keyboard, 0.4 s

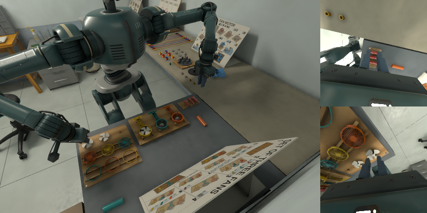R -339 553 369, 1 93 37, -100 0 0, 20. L 223 501 704, -1 100 0, 46 0 -89, 19. Base. Camera 592, -1 69 72, 100 2 0

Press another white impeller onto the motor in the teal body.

R> f14 w13
